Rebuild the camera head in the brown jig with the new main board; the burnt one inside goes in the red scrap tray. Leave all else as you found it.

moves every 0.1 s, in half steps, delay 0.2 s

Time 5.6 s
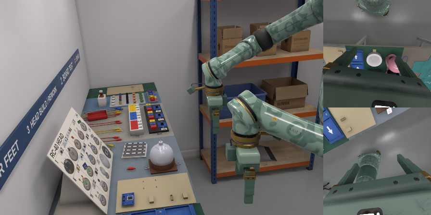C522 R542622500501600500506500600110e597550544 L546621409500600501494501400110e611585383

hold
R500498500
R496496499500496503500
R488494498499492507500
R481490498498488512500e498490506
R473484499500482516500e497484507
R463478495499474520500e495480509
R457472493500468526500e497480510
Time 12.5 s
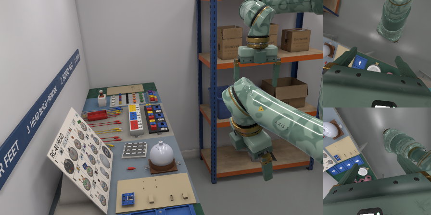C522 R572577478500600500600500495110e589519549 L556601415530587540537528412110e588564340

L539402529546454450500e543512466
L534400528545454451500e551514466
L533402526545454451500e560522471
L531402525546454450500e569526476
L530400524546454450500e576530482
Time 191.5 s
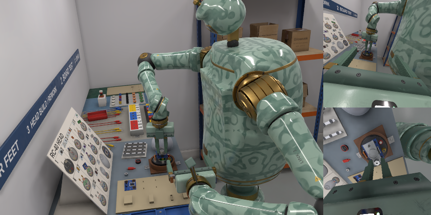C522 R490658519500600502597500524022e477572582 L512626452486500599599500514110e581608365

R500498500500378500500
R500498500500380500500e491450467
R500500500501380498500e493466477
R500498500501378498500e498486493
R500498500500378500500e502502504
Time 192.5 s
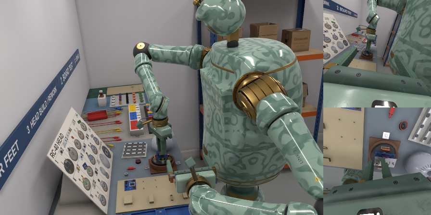C522 R489658519499600500446499584022e475561576 L512626452486500599599500514110e581608364

hold
R500500500500500500488
hold
R502500501500504500500
R500502500500540500500
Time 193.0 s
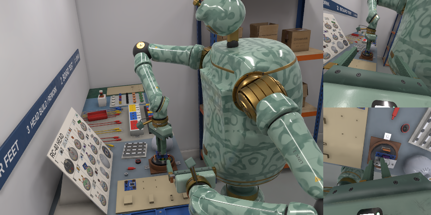C522 R489658519499600500446499584014e475560576 L512626452486500599599500514110e581608364

R500502500500586500500
R500504500500614500500
R499504502500622500500
R502504501500624500500
R502504501499624502500
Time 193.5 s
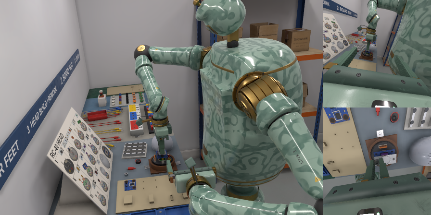C522 R489658519499600501503499600014e476568580 L512626452486500599599500514110e581608364

R502504501499624502500
R502504501500622500500
R503504503500622500500
R504504501500624500500
R504504501498624499500
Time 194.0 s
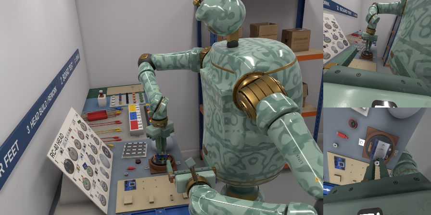C522 R490658519500600502590499543014e479579586 L512626452486500599599500514110e581608364

R503504500500622500500
R503504500500622500500
R503504500500624500500
R503504500500624500500
R503504500500622500500
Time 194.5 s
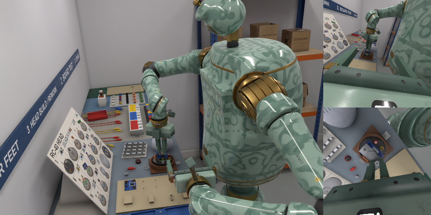C522 R490658519502600501573500432014e484590590 L512626452486500599599500514110e581608364

R503504497500622500500
R503504497500624500500
R501504498500624500500e520536504
R501504498500622500500e513520503
R501504498500624500500e507510501
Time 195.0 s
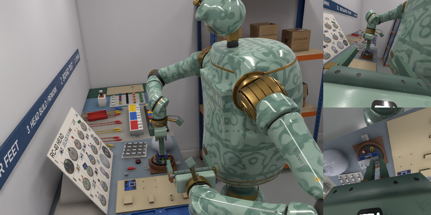C522 R490658518502600500484500401014e489600591 L512626452486500599599500514110e581608364

R500504497500624500500e503506500
R500502497500622500500e501506498
R500502497500618500500
R500502497500584500500
R500502500498538499500
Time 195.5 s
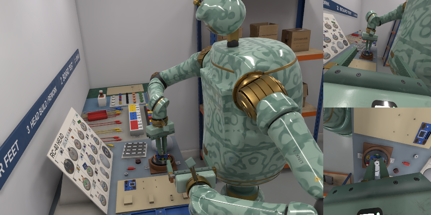C522 R490658518501600499405500469014e490602591 L512626452486500599599500514110e581608364

hold
R500502500500502500500
hold
hold
R500500500
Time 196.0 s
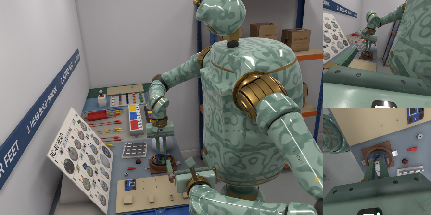C522 R490658518501600499400501495014e492604591 L512626452486500599599500514110e581608364

hold
hold
hold
R500500500500500500510
R500500500500500500508
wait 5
R502498501500470500500
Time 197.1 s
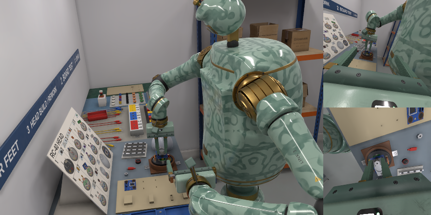C522 R490658518501600499400501495022e492604591 L512626452486500599599500514110e581608364

R502498501500422500500
R502498501499388502500
R502500501500378500500
R502500501500378500500
R500498500500380500500
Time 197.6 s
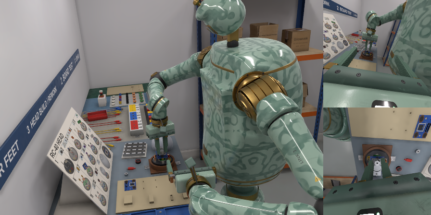C522 R490658518501600499419500442022e488598591 L512626452486500599599500514110e581608364

R500498500498380499500
R502498501500378500500
R502500501500378500500
R502498501500378500500e479454485
R499498502501378498500
